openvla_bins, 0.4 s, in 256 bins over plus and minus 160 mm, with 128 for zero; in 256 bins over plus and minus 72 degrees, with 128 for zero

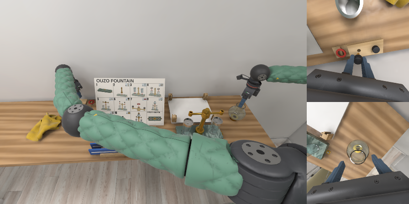R 551 -2 965, -2 72 69, 66 -51 55, 80. L -516 -46 1078, 2 62 78, -93 -29 25, 22. Base. Camera 816, 2 -72 -69

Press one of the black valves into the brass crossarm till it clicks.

128 128 128 128 128 128 186 162 118 66 128 142 142 29 128 128 128
